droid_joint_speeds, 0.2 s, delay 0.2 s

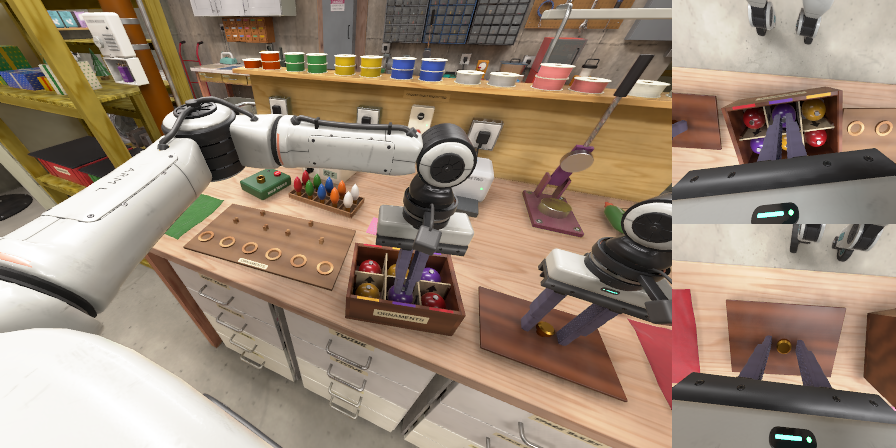R joints 104 36 -114 88 102 -75 48, 514 -203 30, 0 0 -100, 0 100 0, 46. L joints 96 22 -92 96 96 -90 92, 444 54 83, 0 0 -100, -30 95 0, 8. Torso joints 385. Base. Camera 145 40 463, 68 36 -64, 47 -88 0

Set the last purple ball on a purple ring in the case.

[0.00, 0.00, 0.00, 0.00, 0.00, 0.00, 0.00, 0.64, -0.01, 0.00, 0.00, 0.00, -0.01, 0.01, 0.00, 0.96, 0.000, 0.000, 0.000, 0.00]
